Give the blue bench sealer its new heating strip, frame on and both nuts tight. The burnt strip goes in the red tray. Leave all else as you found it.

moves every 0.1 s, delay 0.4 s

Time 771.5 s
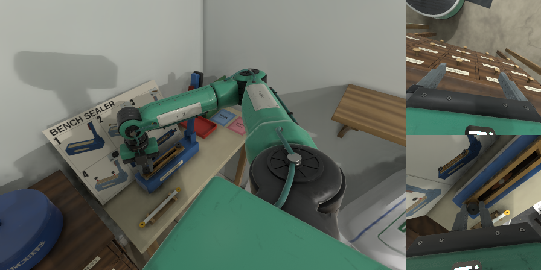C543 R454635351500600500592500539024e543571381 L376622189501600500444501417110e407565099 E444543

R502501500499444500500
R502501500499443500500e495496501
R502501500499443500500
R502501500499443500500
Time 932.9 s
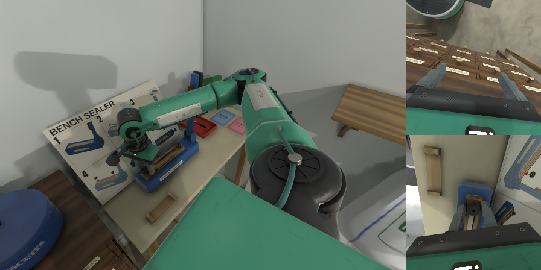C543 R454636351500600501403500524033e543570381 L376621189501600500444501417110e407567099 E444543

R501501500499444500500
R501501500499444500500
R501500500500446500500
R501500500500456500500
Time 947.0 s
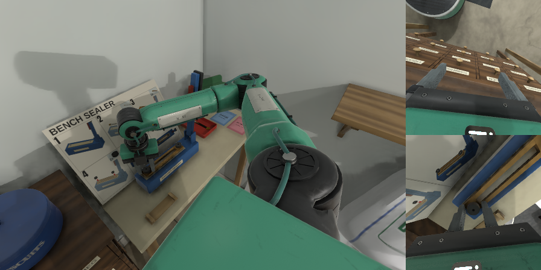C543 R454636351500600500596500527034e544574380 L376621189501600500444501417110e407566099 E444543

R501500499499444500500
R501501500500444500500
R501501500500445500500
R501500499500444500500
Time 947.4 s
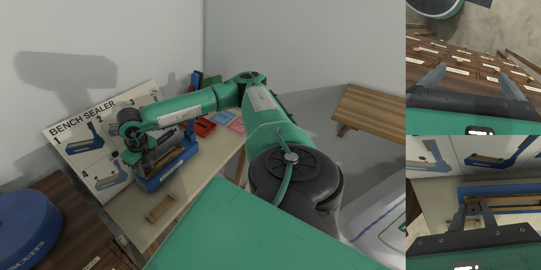C543 R454636351500600500544500590033e543573381 L376621189501600500444501417110e407566099 E444543

R501500499499444500500e493496501
R501500500499444500500
R501500500500444500500
R501500500500444500500
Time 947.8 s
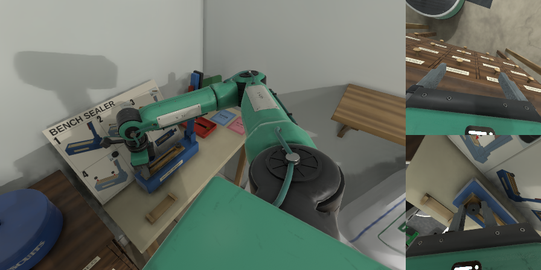C543 R454636351500600500473500596033e543572381 L376622189501600500444501417110e407566099 E444543

R501500500499444500500
R501501500499444500500
R501501499500444500500e493496501
R501500499500444500500
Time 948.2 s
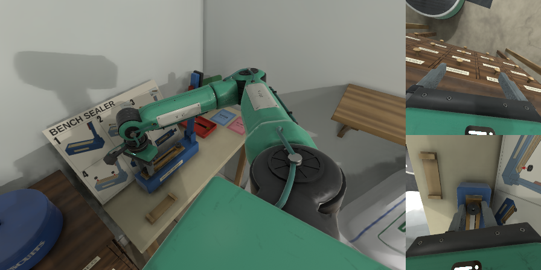C543 R454636351500600500406500534033e543570381 L376621189501600500444501417110e407566099 E444543

R501499499499445500500
R501500500499445500500
R501500500500444500500
R501500500500450500500
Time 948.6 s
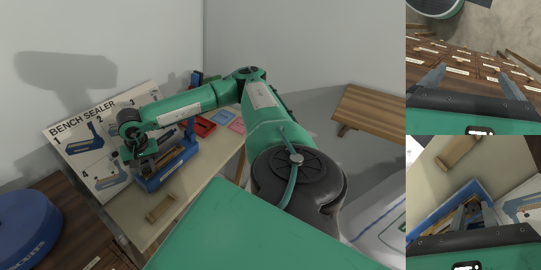C543 R454636351500600501412500452033e542569381 L376621189501600500444501417110e407566099 E444543

R501500499500461500500e494496501
R501500499500482500486
R501500500500507500500
R501501500500529500500
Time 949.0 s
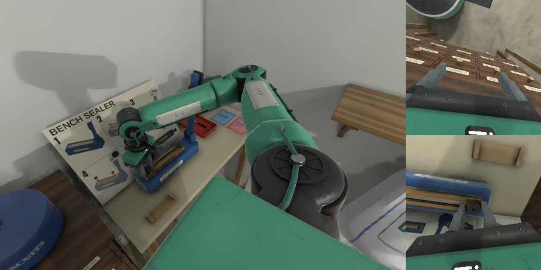C543 R454636351500600500475500403033e542568381 L376621189501600500444501417110e407566099 E444543

R501501499500545500500
R501501499500553500500
R501501499501556500494
R501501499501557500500e494503500
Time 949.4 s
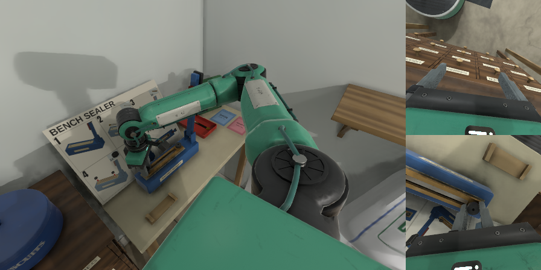C543 R454636351500600500487500401024e542567381 L376622189501600500444501417110e407566099 E444543

R501501499501556500500
R501501499500555500500
R501501499500556500500
R501501499501556500500
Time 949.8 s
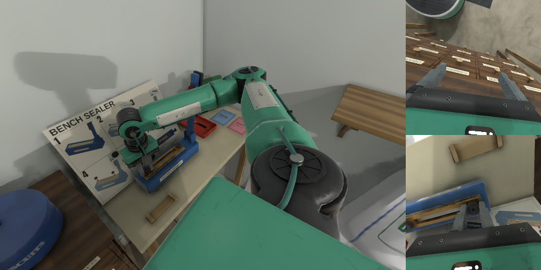C543 R454636351500600500421500439024e542569381 L376622189501600500444501417110e407566099 E444543

R501500499501556500500e494503500
R501500499500556500500
R501500499500555500500
R501500499501555500500
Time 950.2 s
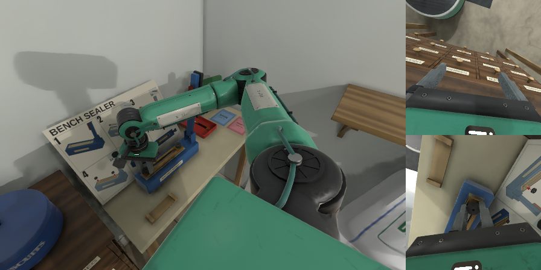C543 R454636351500600500402500518024e543570381 L376622189501600500444501417110e407566099 E444543

R501500499501556500500e494503500
R501500499501556500500
R501500499501557500500
R501500499501556500500
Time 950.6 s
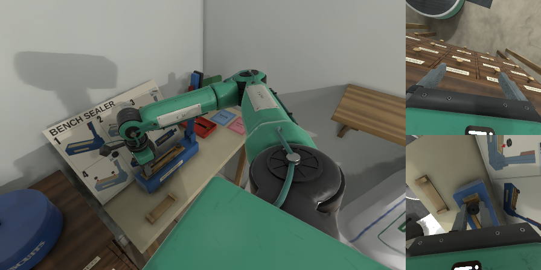C543 R454636351500600500447500585024e543571381 L376622189501600500444501417110e407566099 E444543

R501500499501556500500
R501500500501556500500e494503500
R501500500501555500500
R501500500501550500500
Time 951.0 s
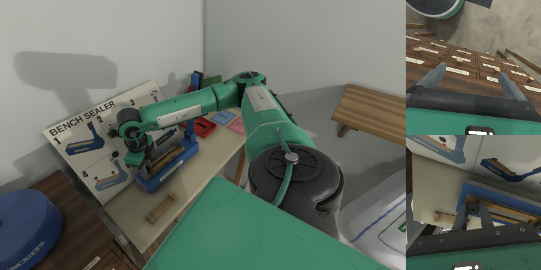C543 R454636351500600500529500596024e543573381 L376622189501600500444501417110e407566099 E444543

R501500500501538500500
R501500500501524500500
R501500500501511500500
hold
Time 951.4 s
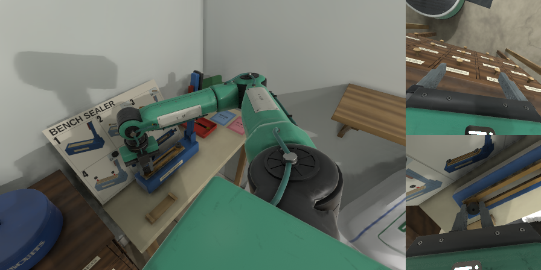C543 R454636351500600500590500544024e543574380 L376621189501600500444501417110e407566099 E444543

hold
R501500499500488500510
R501500499500475500509
R501500500500461500500e494497501
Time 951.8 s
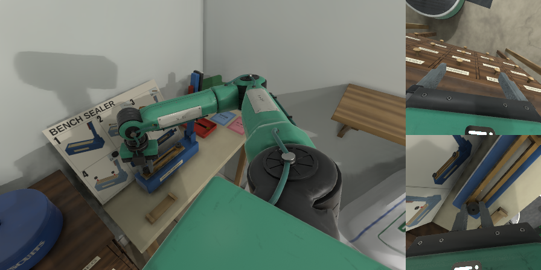C543 R454636351500600500599500515024e544575380 L376621189501600500444501417110e407566099 E444543

R501500500500450500500
R501500500500445500500
R501501499500444500500
R501501499500444500500
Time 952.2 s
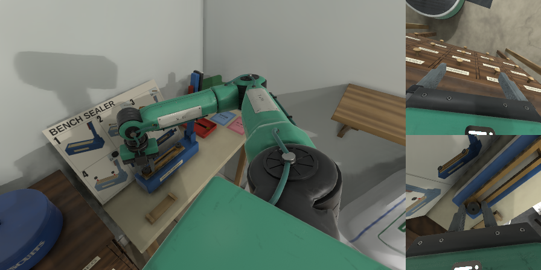C543 R454636351500600500592500539033e544575380 L376621189501600500444501417110e407566099 E444543

R501500499499444500500e493496501
R501500500499444500500
R501500500500444500500
R501500500500444500500
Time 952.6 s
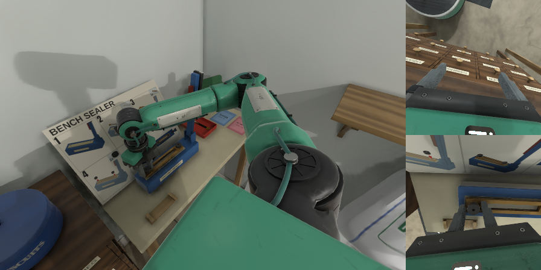C543 R454636351500600500534500594033e543573381 L376621189501600500444501417110e407566099 E444543

R501500500500444500500
R501500500499444500500e494496501
R501500499499444500500
R501500499500445500500
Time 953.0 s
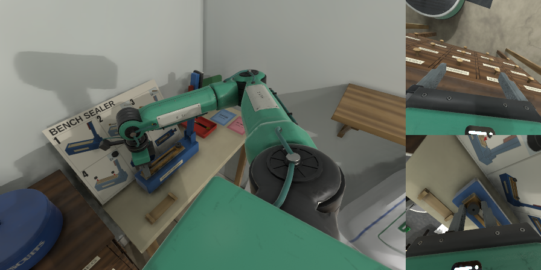C543 R454636351500600500453500588033e543571381 L376621189501600500444501417110e407566099 E444543

R501501499500444500500
R501500500499444500500
R501500500499444500500e494495501
R501500500500444500500
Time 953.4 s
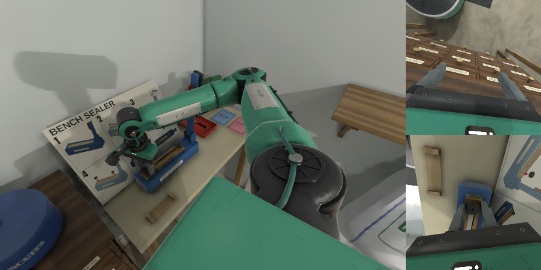C543 R454636351500600500403500524033e543570381 L376621189501600500444501417110e407566099 E444543

R501500499500444500500
R501500499500444500500
R501500500499447500500
R501501500499456500500
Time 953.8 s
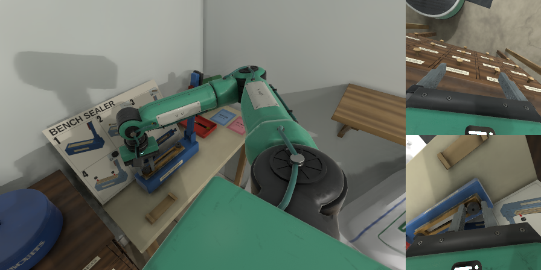C543 R454636351500600500417500444033e542568381 L376621189501600500444501417110e407566099 E444543

R501501500500470500486
R501500499501494500500
R501500499501518500500
R501500499500538500500e493501500
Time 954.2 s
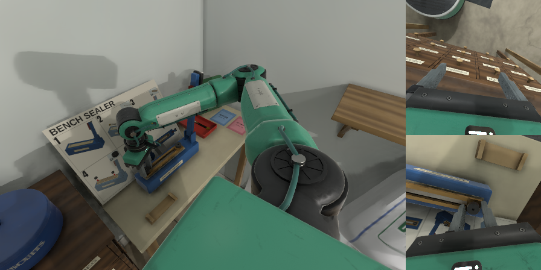C543 R454636351500600500483500401033e542568381 L376621189501600500444501417110e407566099 E444543

R502500499500551500494
R501500499501555500500
R501500499501555500500
R501500499501556500500e494503500
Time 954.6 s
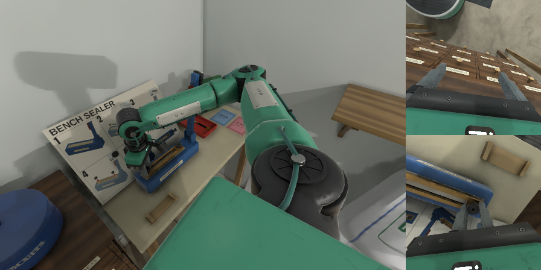C543 R454636351500600500481500402024e542568381 L376621189501600500444501417110e407566099 E444543

R501500499500556500500
R501500499500556500500
R501500499501556500500
R501500499501556500500
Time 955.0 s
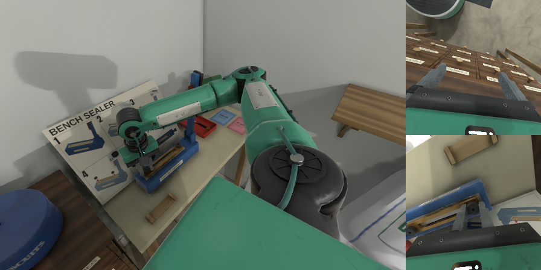C543 R454636351500600500415500447024e542569381 L376621189501600500444501417110e407566099 E444543

R501500499500556500500e494502500
R501500499500556500500
R500500499501556500500
R500500499501557500500
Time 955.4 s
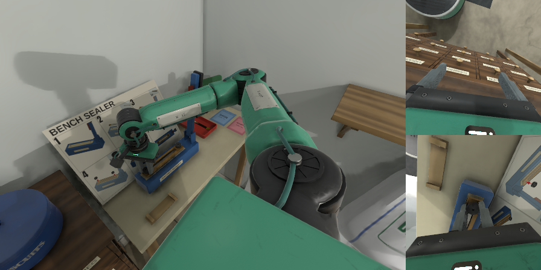C543 R454636351500600500404500528024e543570381 L376622189501600500444501417110e407566099 E444543

R500500499501556500500
R500500499501556501500e495502500
R501500499500493500500
hold
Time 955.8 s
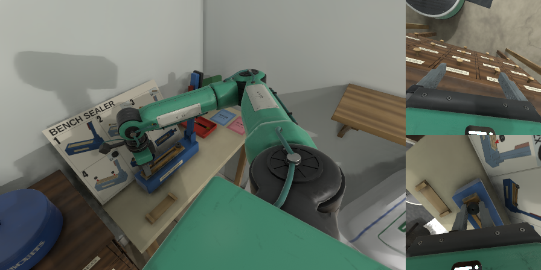C543 R454636351500600500456500590024e543571381 L376621189501600500444501417110e407566099 E444543

hold
hold
hold
R501500499500507500490
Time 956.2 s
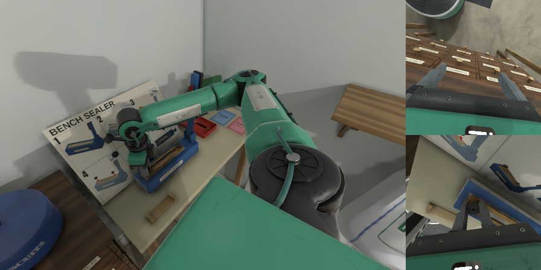C543 R454636351501600500484500599024e543571381 L376621189501600500444501417110e407566099 E444543

R501500499500515500500
R501500499500518500500
R501500499500518500500
R501500499500518500500
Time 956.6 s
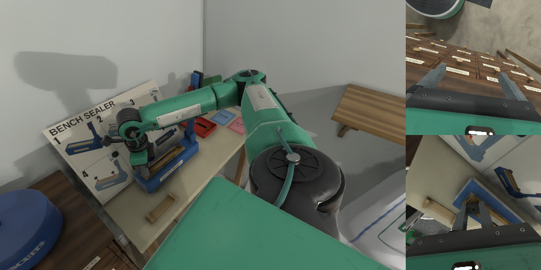C543 R454636351501600500482500598024e543571381 L376621189501600500444501417110e407566099 E444543

R501500499500519500500
R501500499500519500500
R501500499501518500500
R501500500501518500500
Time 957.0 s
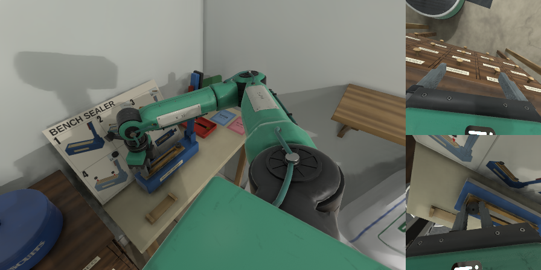C543 R454636351501600500507500600023e543572381 L376621189501600500444501417110e407566099 E444543

R501500500500517500500
R501500500500511500500
hold
hold
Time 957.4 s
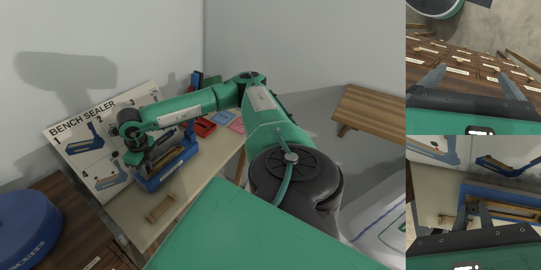C543 R454636351500600500533500594023e543573380 L376621189501600500444501417110e407566099 E444543

R501500500500501500515
hold
hold
hold
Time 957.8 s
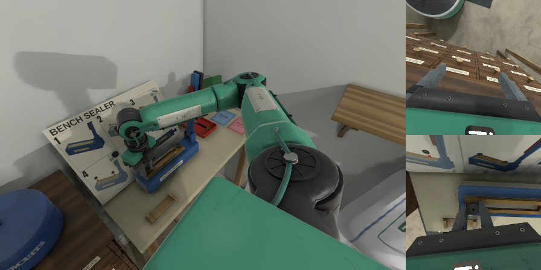C543 R454636351500600499544500590023e543573381 L376622189501600500444501417110e407566099 E444543

hold
hold
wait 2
R501492499
R502483499
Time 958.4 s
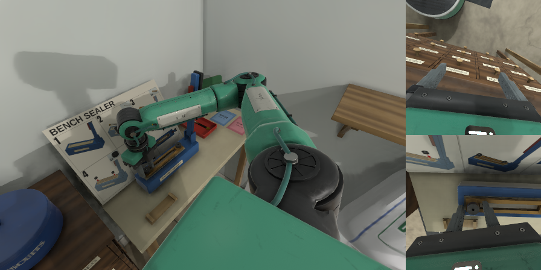C543 R454636351501600500545500589038e543573381 L376622189501600500444501417110e407566099 E444543

R507476500500498501500
R516474501500495501505
R531479503500490500500 L502500497
R544487504500486500509
R550490505500484500500
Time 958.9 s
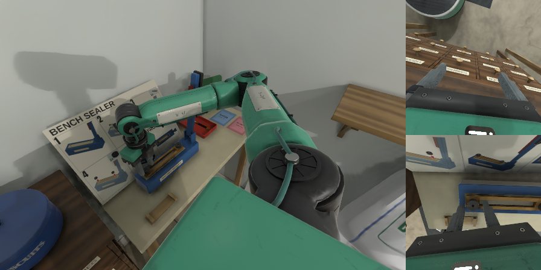C543 R455631351500600500544500590038e544572381 L376622189501600500444501417110e407566099 E444543

R551490505500483500513
R551491505500483500500
R550491505500484500504
R550491505499484499500
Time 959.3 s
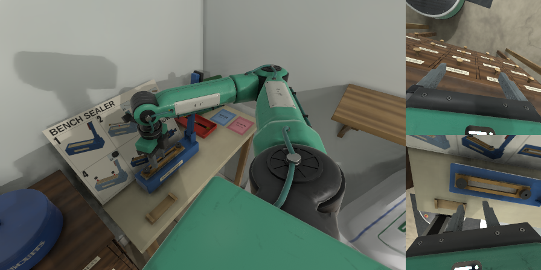C543 R466624352500600500532500595038e557567380 L376622189501600500444501417110e407566099 E444543

R551491505499483499503
R548491504500484500500
R544492504500486500500
R533494503500489499500e525494480
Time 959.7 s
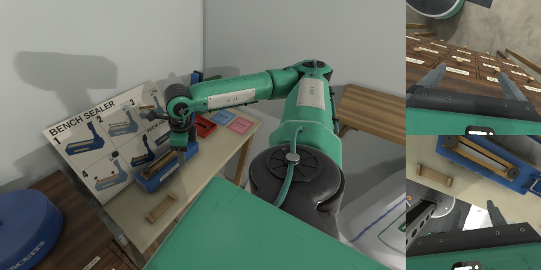C543 R490619354499600500505500600056e581560372 L376621189501600500444501417110e406567099 E444543

R522496502500493499500e512500489
R511498501500496500500
hold
R501501499
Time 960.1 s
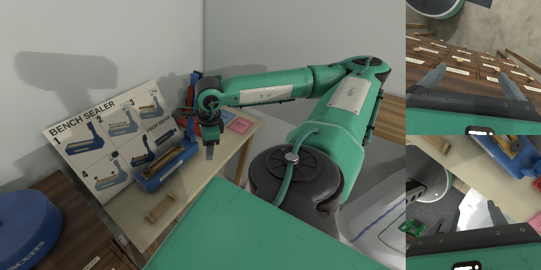C543 R510615357499600500482500598059e602553357 L376621189501600501444501417110e406567099 E444543

hold
hold
hold
hold
